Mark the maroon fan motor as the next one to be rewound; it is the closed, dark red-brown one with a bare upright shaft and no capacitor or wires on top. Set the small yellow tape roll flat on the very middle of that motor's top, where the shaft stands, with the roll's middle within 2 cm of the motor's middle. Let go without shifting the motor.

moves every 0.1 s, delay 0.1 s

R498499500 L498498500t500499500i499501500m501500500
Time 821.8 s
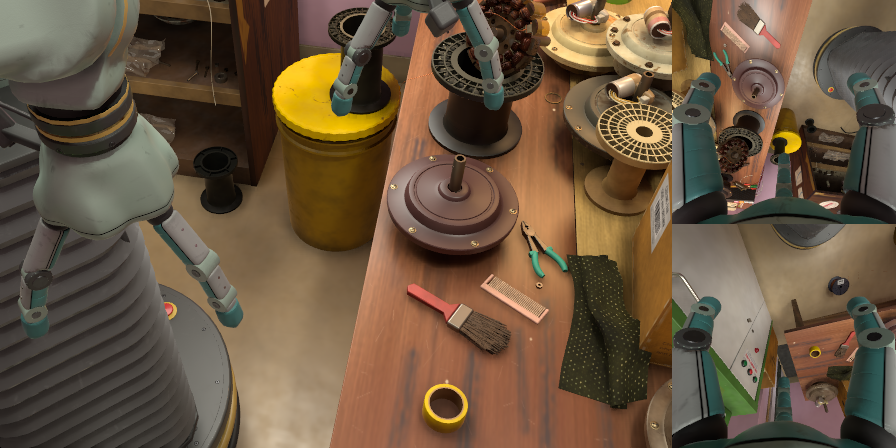C549 R465609332500600500584500555142t500418647i571541647m429541647e398552307 L522603388500600500417500445142t500582647i571459647m429459647e525572452

L499499499t500497501i496503502m504502502
L499500497t500488504i485509505m515509505
L500502494t500495500i496502500m504502500
L500503490m500500498
L502505484i503498497m497498497
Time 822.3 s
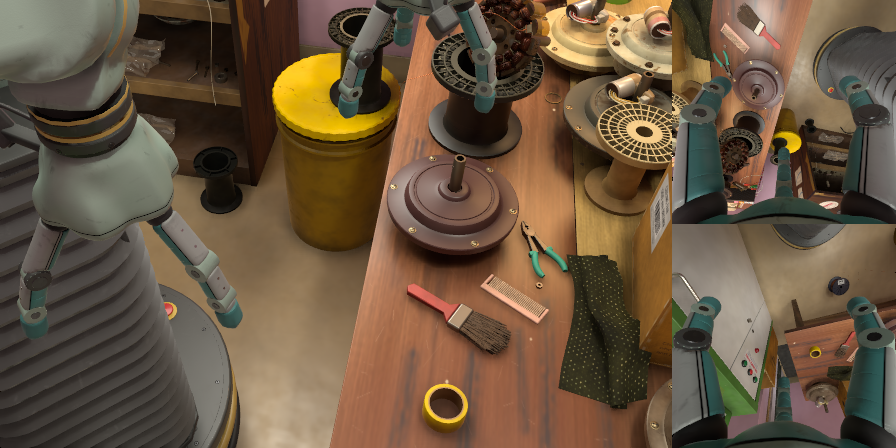C549 R465609332500600500584500555142t500418647i571541647m429541647e398552307 L522604387500600500417500445129t500574648i562464649m438464649e525572450

L503507479t500499499i500500498m500500498
L505510474t500496499i498501499m503502499
L506512470t500495500i497502500m503502500
L506515467t500495500i496502500m504503500
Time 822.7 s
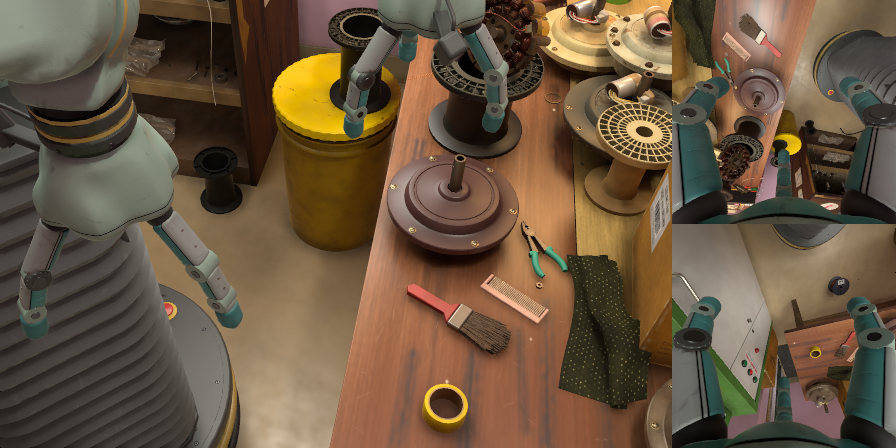C549 R465609332500600500584500555142t500418647i571541647m429541647e398552307 L523607380499600500417500445129t500572647i563464647m438464647e526573444

L505517464i496502500m504503500
L505520461t500498500i496502500m504502500
L506522458t500497500i496502500m504502500
L506525456i496502500m504502500
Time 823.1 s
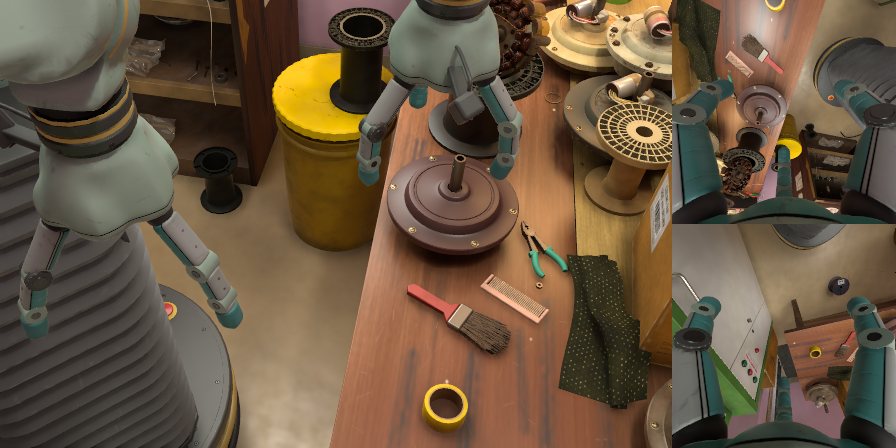C549 R465609332500600500584500555142t500418647i571541647m429541647e398552307 L526613368499600500417500445119t500568647i558466647m442467647e527575433

L506528456t500497500i496502500m504502500
L506530457t500492500i496503500m504503500
L506532459t500496500i496503500m504503500
L506534461t500492500i496503500m505503500
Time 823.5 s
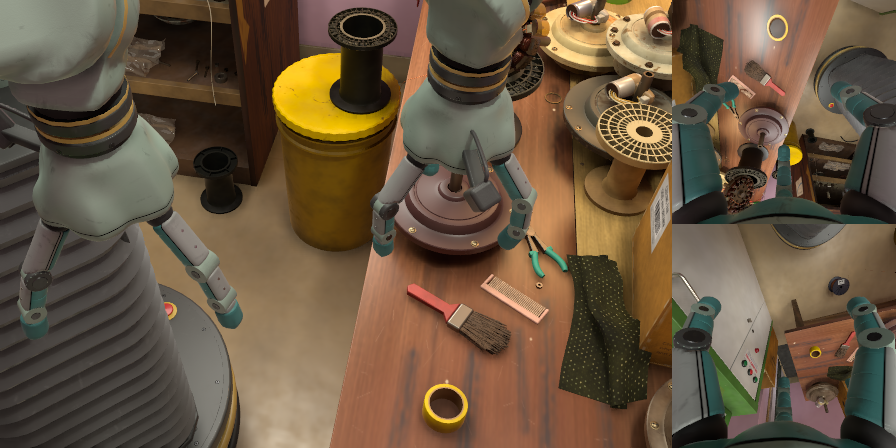C549 R465609331500600500584500555142t500418647i571541647m429541647e398552308 L528622354499600500417500445107t500561647i553469647m447470647e527580420

L506536463t500498500i496502500m505502500
Re502501501 L505537467t500493500i495502500m505502500e493525466
L504537471t500499500i495502500m505502500
L504537477t500493500i496503500m504503500
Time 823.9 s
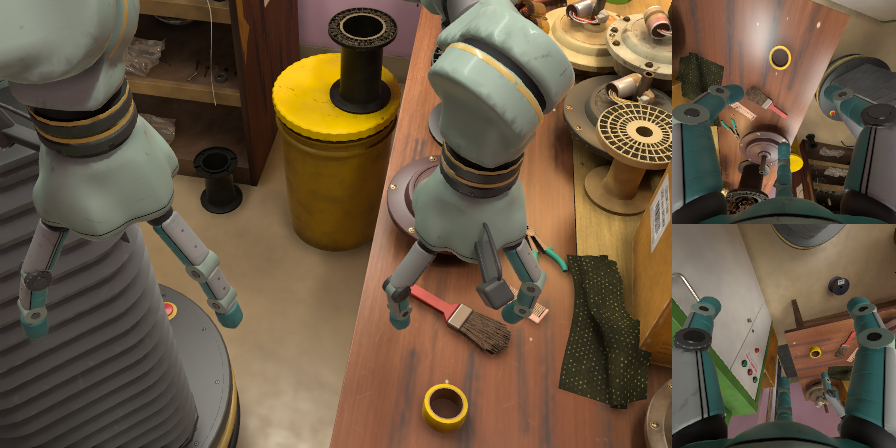C549 R465609332500600500584500555142t500418647i571541647m429541647e398552308 L530634342499600500417500445095t500556647i548472647m453472646e525587410

L503536482t500498500i496503500m504503500
L503534487t500493500i496503500m504503500
L501531491t500498500i495502500m504502500
L500526494t500496500
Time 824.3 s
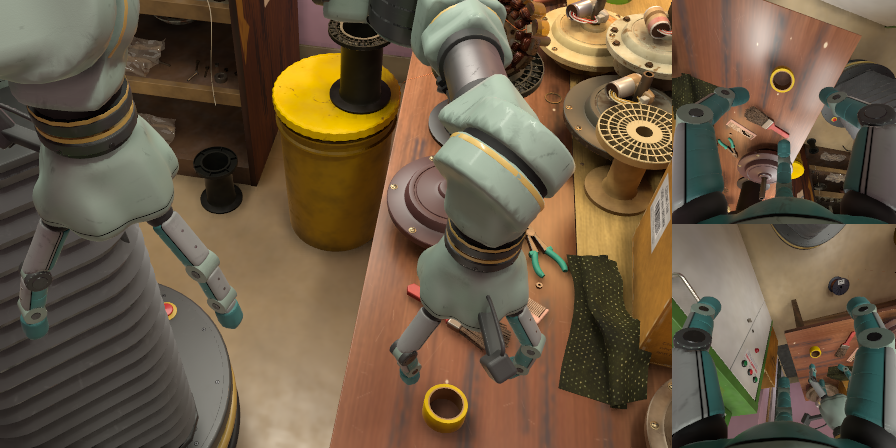C549 R465609332500600500584500555142t500418647i571541647m429541647e398552308 L532646336499600500417500445084t500550647i544475647m457476646e523593405

L499521496t500495499i493504499m507504499
L498515498t500488499i486508498m515508498
L498511499t500499500i501500500m499499500
L498506500t500503500
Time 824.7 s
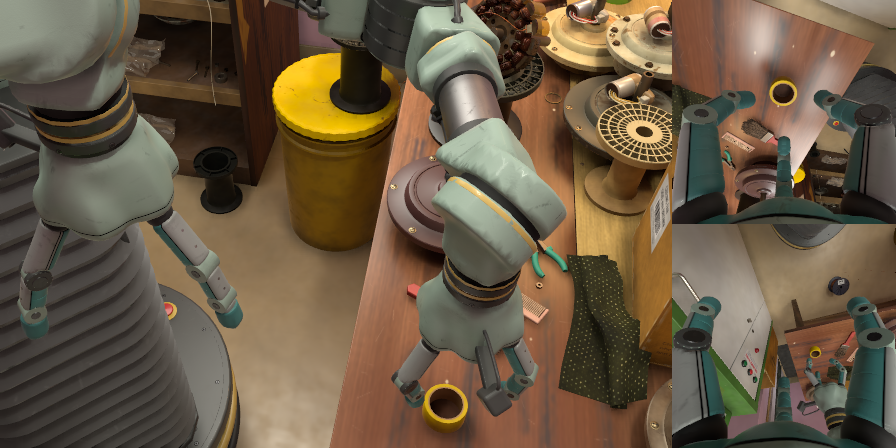C549 R465609332500600500584500555142t500418647i571541647m429541647e398552308 L532654334499600500417500445063t500542646i533480645m467481645e522597404

hold
hold
hold
hold
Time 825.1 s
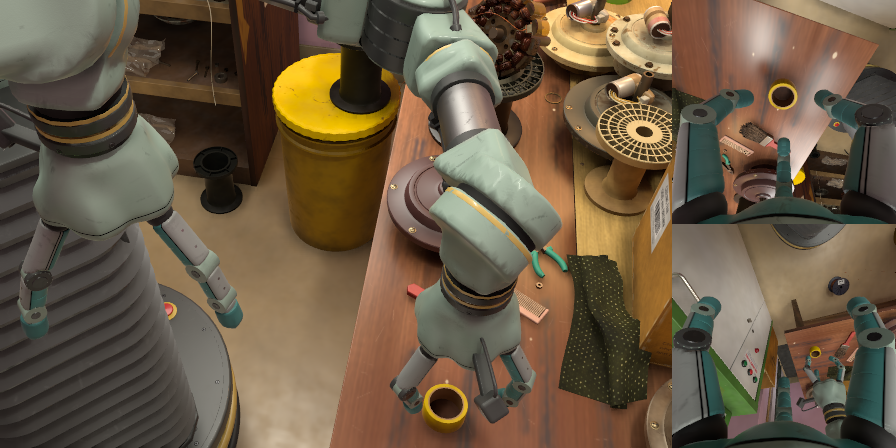C549 R465609332500600500584500555142t500418647i571541647m429541647e398552308 L532655334500600500417500445078t500547646i541477646m459476646e522598404

hold
hold
L498497501
hold
hold
L498497501
hold
L498498501
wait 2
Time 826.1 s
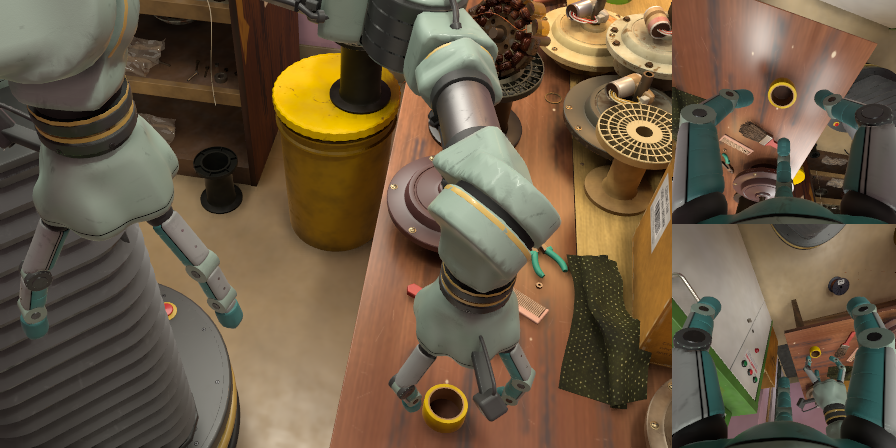C549 R465609332500600500584500555142t500418647i571541647m429541647e398552308 L531655334500600500417500445078t500547646i541477646m459476646e522597404

L499500501
L499503501
L499507501
L498512501
L498516500
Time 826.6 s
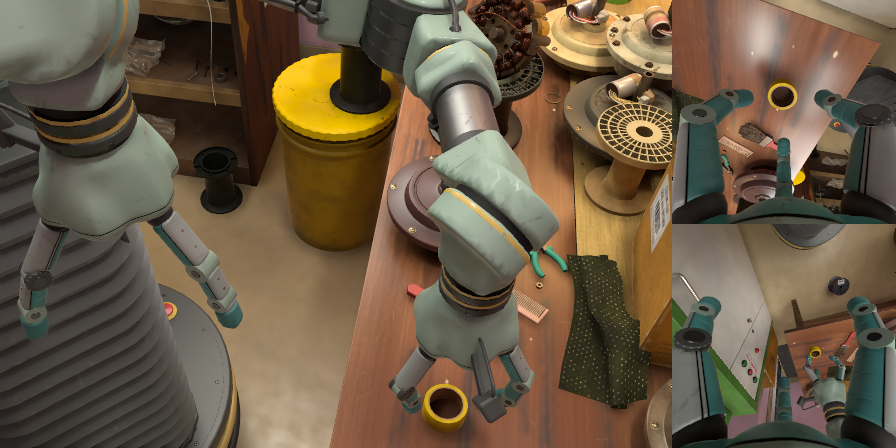C549 R465609332500600500584500555142t500418647i571541647m429541647e398552308 L531657334500600500417500445078t500547646i541477646m459476646e522599404

L498519500t500498500i498501500m502501500
L499521500t500496500i495503500m504503500
L499522501t500498500i498501500m502501500
L499520500t500497500i496502500m504502500
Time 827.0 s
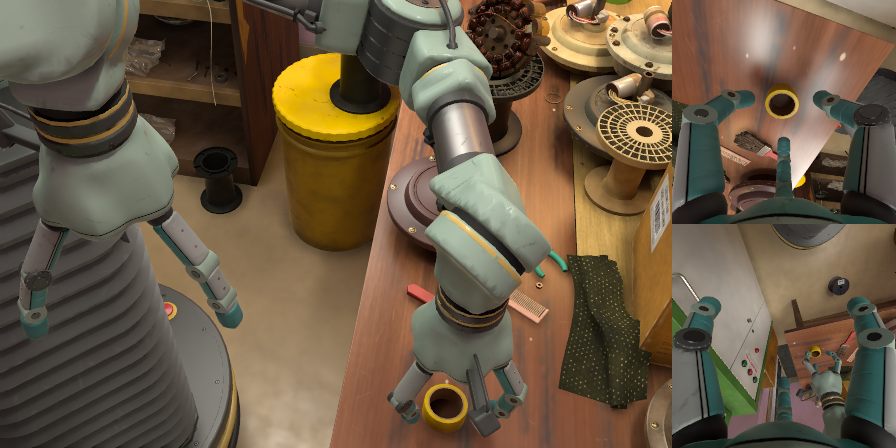C549 R465609332500600500584500555142t500418647i571541647m429541647e398552308 L531664334500600500417500445072t500544646i538478646m462478646e521602404

L498518500i499501500m502501500
L499513500t500497500i496502500m504503500e496512495
L499509500t500499500i500500501m500501500e496511496
L499505501i500499500
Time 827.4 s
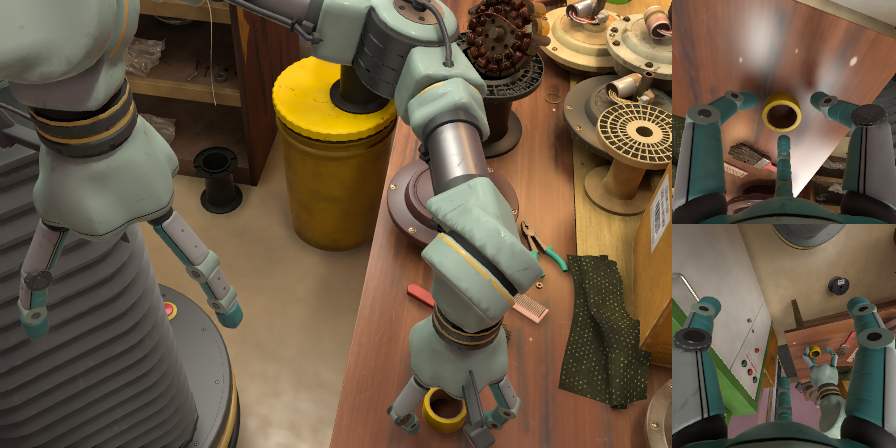C549 R465609332500600500584500555142t500418647i571541647m429541647e398552308 L531669334499600500417500445066t500542646i535480647m465480646e520606404

Li501499500m499499500
hold
Lt500497500i497502500m503501500
Lt500495500i496503500m504502500
Li496503500
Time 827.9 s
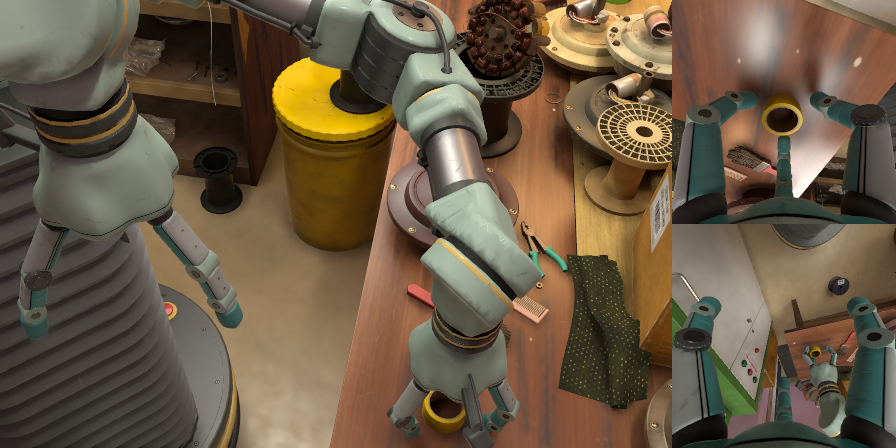C549 R465609332500600500584500555142t500418647i571541647m429541647e398552308 L532670334500600500417500445065t500540646i535480647m465480646e520607404

Lt500496500i496503500m504502500
Lt500495500i495503500m504502500
Li495503500m504502500
Lt500496500i495502500m504502500
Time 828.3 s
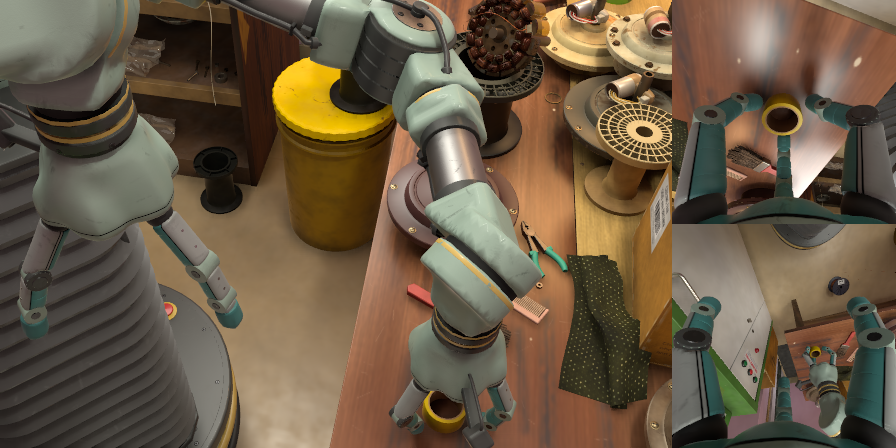C549 R465609332500600500584500555142t500418647i571541647m429541647e398552308 L531670334500600500417500445053t500534646i530483647m470482646e520607404

Lt500496500i495502500m504502500
Lt500496500i495503500m504502500
Lt500496500i495503500m504503500
Lt500501500i500501500m501501500
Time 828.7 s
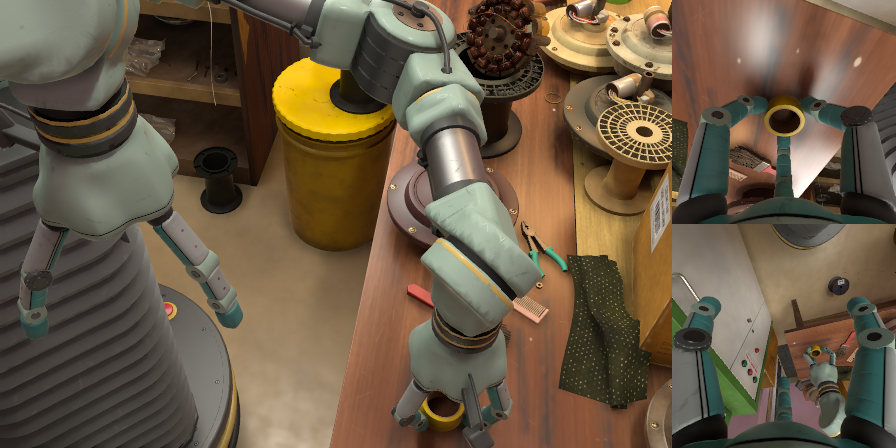C549 R465609332500600500584500555142t500418647i571541647m429541647e398552308 L532670334500600500417500445043t500530647i525486647m474484647e520607404

Lt500497499i495503498m505503499
Lt500492497i489506495m510506496
Lt500488496i485508493m514508494
Li486508494
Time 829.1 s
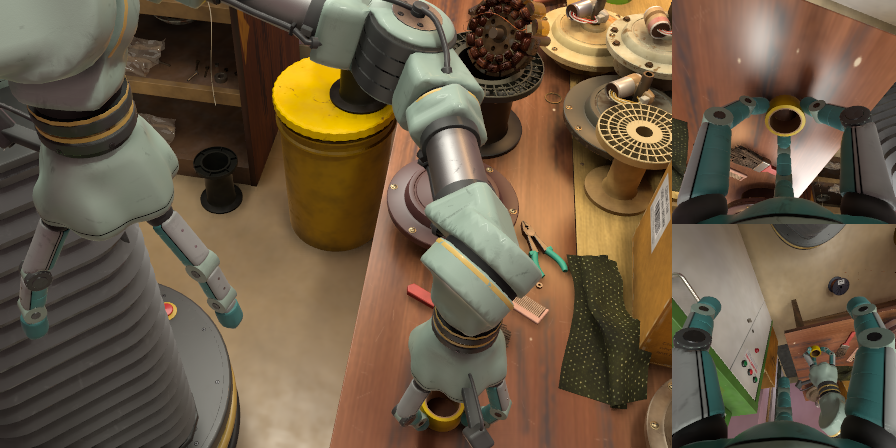C549 R465609332500600500584500555142t500418647i571541647m429541647e398552308 L532670334500600500417500445041t500529646i523486646m475486646e520607404

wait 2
L499497500
L499494500
L499490501
L499485502
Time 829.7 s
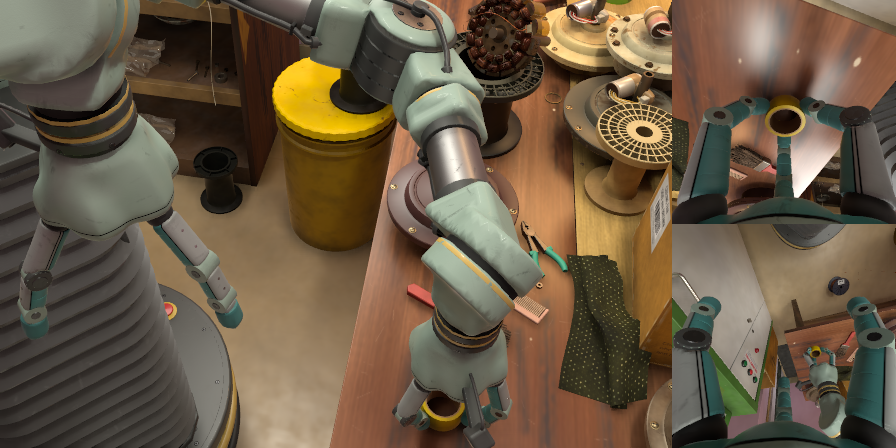C549 R465609332500600500584500555142t500418647i571541647m429541647e398552308 L532669334500600500417500445041t500529646i523487646m475486646e520606404

L499480504
L499475505
L500470507
L500467510
